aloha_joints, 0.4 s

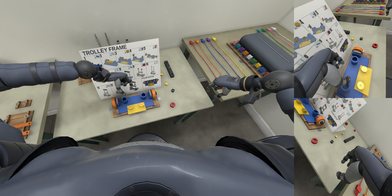R joints -33 67 29 126 82 -61 -19, 381 -350 143, 0 0 -100, 77 64 0, 17, tips 15 25 124, 15 69 125, 7 44 74, -10 40 66, -22 39 59. L joints 87 60 -110 122 81 -31 39, 412 107 129, -33 -35 -88, -83 55 9, 27, tips 15 -17 124, 15 -74 126, 6 -44 74, -10 -41 66, -22 -40 59. Torso joints 640. Base. Head 0 63. Camera 113 0 611, 45 0 -89, 0 -100 0
[1.519, 1.039, -1.920, 2.125, 1.422, -0.545, 0.673, 0.28, 0.015, -0.017, 0.124, 0.015, -0.074, 0.126, 0.006, -0.044, 0.074, -0.010, -0.041, 0.066, -0.022, -0.040, 0.059, -0.577, 1.169, 0.506, 2.205, 1.434, -1.066, -0.334, 0.17, 0.015, 0.025, 0.124, 0.015, 0.069, 0.125, 0.007, 0.044, 0.074, -0.010, 0.040, 0.066, -0.022, 0.039, 0.059, 0.640, 0.000, 0.000, 0.000, -0.001, 1.100]

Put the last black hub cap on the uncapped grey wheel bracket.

[1.536, 0.878, -1.906, 2.047, 1.423, -0.541, 0.481, 0.21, 0.015, -0.020, 0.124, 0.016, -0.072, 0.125, 0.006, -0.044, 0.075, -0.010, -0.041, 0.066, -0.021, -0.039, 0.059, -0.576, 1.170, 0.507, 2.205, 1.435, -1.067, -0.334, 0.17, 0.014, 0.025, 0.124, 0.015, 0.069, 0.125, 0.007, 0.044, 0.074, -0.010, 0.040, 0.066, -0.021, 0.039, 0.059, 0.639, 0.000, 0.000, 0.000, -0.002, 1.100]
